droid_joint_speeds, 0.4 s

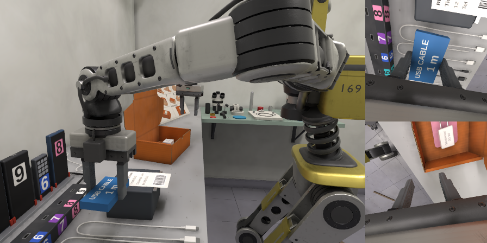R joints 90 49 -89 107 90 -90 -29, 430 -200 157, 0 1 -100, 100 -6 0, 51. L joints 106 70 -118 92 95 -77 -63, 436 421 111, 0 0 -100, -99 -12 0, 54. Torso joints 387. Base. Camera 179 787 354, 27 -94 -23, -96 -28 2

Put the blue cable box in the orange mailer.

[0.03, 0.10, 0.03, 0.00, 0.04, -0.05, -0.10, 0.53, -0.05, -0.46, 0.11, 0.22, 0.04, 0.00, 0.58, 0.53, 0.001, 0.000, 0.000, 0.000]
